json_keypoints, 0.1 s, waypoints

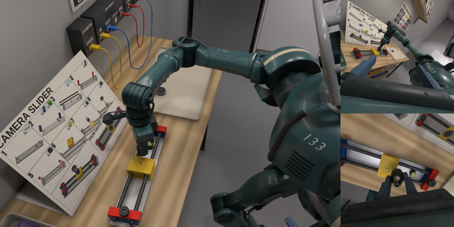R 483 -154 98, 0 -2 -100, 20 -98 2, 32. L 308 243 307, 19 -97 -13, -88 -22 42, 110. Base. Camera 482 395 792, -11 -69 -71, -99 15 0
{"right": {"points": [483.0, -151.7, 218.3, 477.6, -128.0, 97.9, 487.9, -179.4, 98.7]}, "left": {"points": [285.5, 359.8, 322.0, 250.6, 228.4, 334.1, 364.9, 257.3, 279.5]}, "base": [0.0, 0.0, 0.000]}

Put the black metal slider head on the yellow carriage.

{"right": {"points": [484.3, -145.6, 217.3, 483.4, -136.6, 97.2, 487.4, -156.5, 97.4]}, "left": {"points": [285.2, 359.5, 322.1, 250.3, 228.2, 334.3, 364.7, 257.0, 279.6]}, "base": [0.1, 0.1, 0.000]}
